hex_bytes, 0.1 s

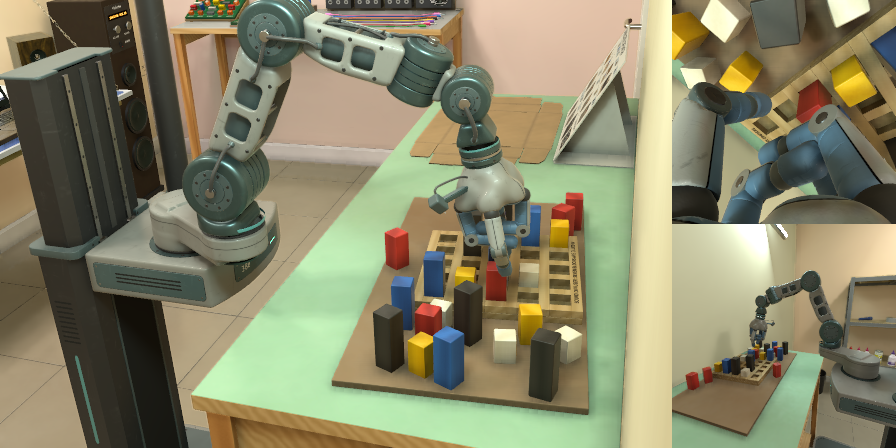R 219 562 1055, 21 98 -3, 18 0 98, 38, tips 0 -29 157, -16 0 128, 0 28 157, 22 0 96. Base. Camera 1536, -3 42 91, 100 7 0

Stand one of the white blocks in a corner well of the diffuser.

8126F18427FA835801C2E800800800800800800800800800800800800800800800
